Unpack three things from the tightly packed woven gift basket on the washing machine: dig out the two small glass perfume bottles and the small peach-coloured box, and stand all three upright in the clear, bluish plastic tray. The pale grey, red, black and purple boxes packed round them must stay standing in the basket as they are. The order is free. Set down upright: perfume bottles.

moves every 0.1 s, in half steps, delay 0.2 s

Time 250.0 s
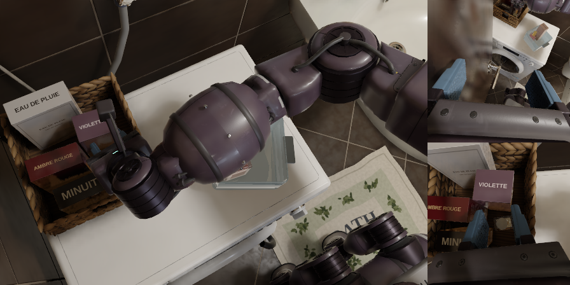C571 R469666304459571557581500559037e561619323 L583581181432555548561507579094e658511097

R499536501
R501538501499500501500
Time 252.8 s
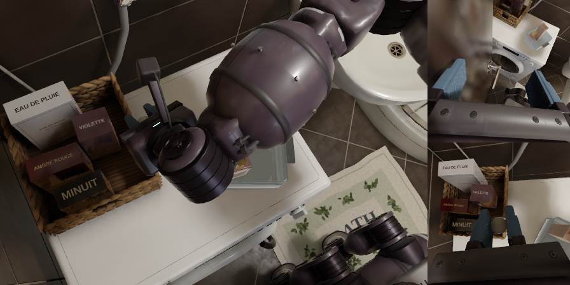C571 R489637305458571557581500558022e570591338 L583581181432555548561507579094e658511097

R579502506e520382492
R568502503500504497500e504354462
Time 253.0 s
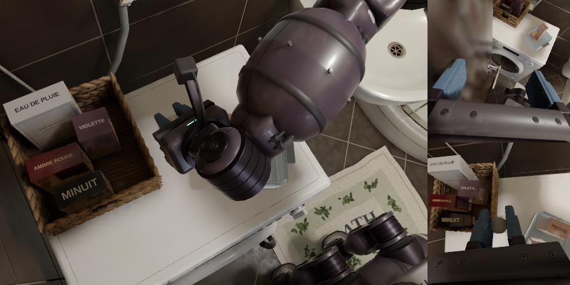C571 R500637306459570558582500558022e575582341 L583581181432555548561507579094e658511097

R574502506e499340439
R592502507499504499500e504352428
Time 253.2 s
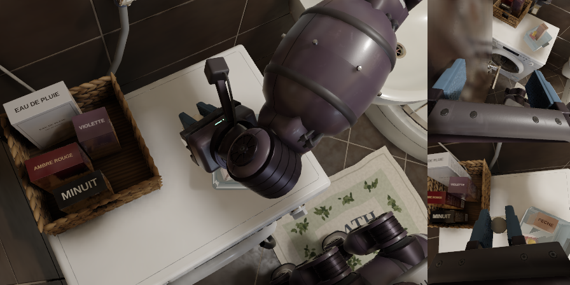C571 R508637307459570558582501557022e578571341 L583581181432555548561507579094e658511097

R605498512499506499500e514378435
R613502515499506499500e519410448
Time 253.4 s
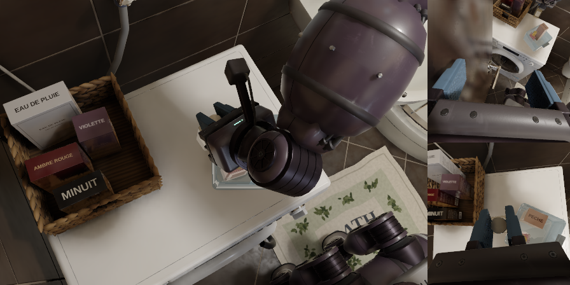C571 R515638307460570559583500556022e577555335 L583581181432555548561507579094e658511097

R603514513500506500500e511452472
R585538509e497508503
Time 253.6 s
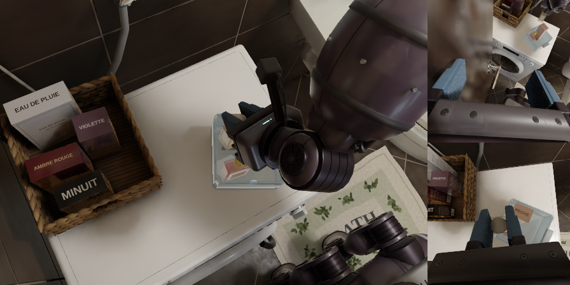C571 R526638308461570559583500555022e579541328 L583581181432555548561507579094e658511097

R559562506500504497500
R531576503
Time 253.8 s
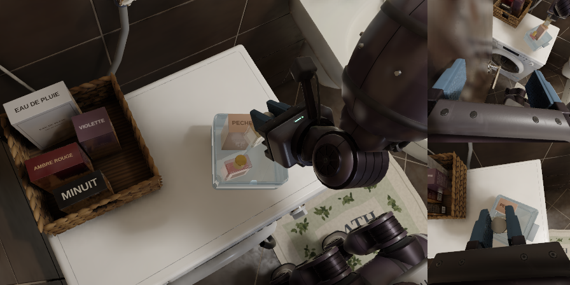C571 R537638309461570560584501554022e580535325 L583580181432555548561507579094e658511097

R510572501
R500554500
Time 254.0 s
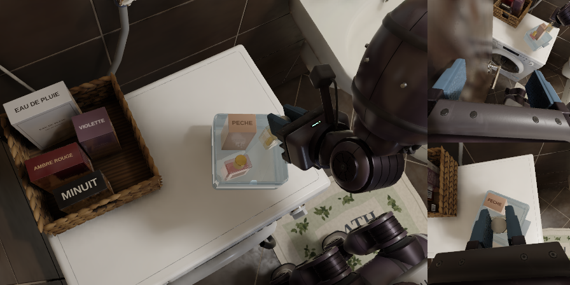C571 R543644310463570560585500553022e579540328 L583581181432555548561507579094e658511097

R499530499
R501512499
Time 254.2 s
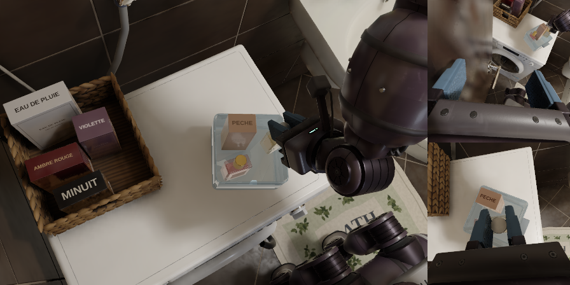C571 R545652310464571561585499552022e578552335 L583581181432555548561507579094e658511097

hold
hold
